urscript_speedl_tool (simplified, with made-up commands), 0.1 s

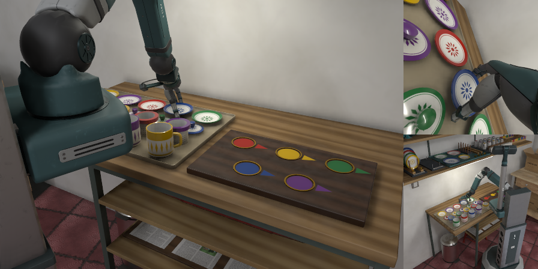R -88 458 1153, 25 97 5, -5 -3 100, 96, tips 16 -12 123, 22 106 123, 4 106 123. Base. Camera 484, 0 44 90, 100 0 0

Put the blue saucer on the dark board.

speedl(in_tool([-0.007, 0.003, -0.027, 0.00, 0.00, 0.00]), a=5)
rq_move(21)
set_thumb([0.000, 0.000, 0.000])
set_index([0.000, 0.000, 0.000])
set_middle([0.000, 0.000, 0.000])
set_base([0.000, 0.000, 0.00])
